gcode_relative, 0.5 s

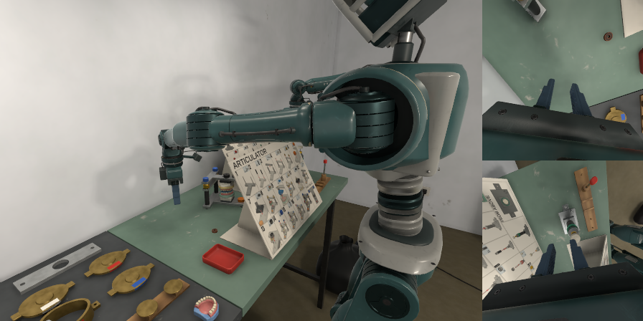R 425 -366 234, -1 -1 -100, -100 7 0, 29. L 613 180 100, -1 0 -100, -79 61 1, 32. Base. Camera -37 729 510, 54 -78 -32, -82 -57 -1

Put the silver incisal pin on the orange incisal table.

T1 G91 G1 X-87.4 Y-80.9 Z-47.7 A0.5 B-0.2 C3.5 S28.9
